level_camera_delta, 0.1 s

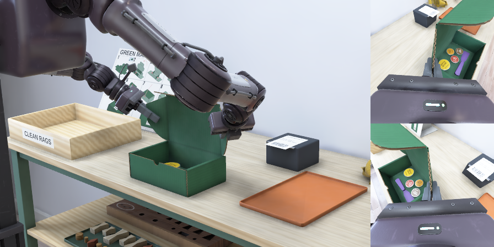R 90 479 1582, -15 58 80, 98 -3 20, 2. L -107 480 1780, 79 59 -16, -22 3 -97, 2. Base. Camera 631, -1 27 96, 100 4 0

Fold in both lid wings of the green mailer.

R485501499500538500501 L499500484499461499501 B500500500
